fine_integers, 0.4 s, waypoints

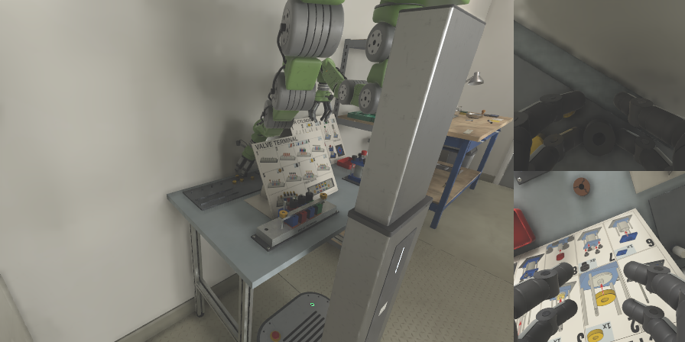R 481 -434 284, 0 0 -100, 35 94 0, 42, tips 19 -29 147, 18 29 147, -18 28 147, -18 -28 147. L 612 -27 39, 35 20 -91, 49 -87 0, 23, tips 19 19 147, 18 -20 146, -18 -21 147, -18 22 146. Base. Camera -329 688 551, 69 -60 -40, -64 -77 4
48123,-43365,28426,5598,30896,9,4193,1878,-2915,14679,1842,2878,14670,-1842,2836,14651,-1842,-2849,14702,61243,-2692,3876,-28772,-7575,-6084,2306,1856,1924,14659,1842,-1981,14631,-1842,-2099,14684,-1842,2157,14648,0,0,0

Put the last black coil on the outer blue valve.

48148,-43373,28408,5599,30901,9,4156,1879,-2922,14677,1842,2830,14662,-1842,2854,14634,-1842,-2843,14708,61275,-2697,4125,-28770,-7574,-6079,0,1856,860,14187,1842,-212,13917,-1842,-63,13853,-1842,237,13935,-1,2,-1
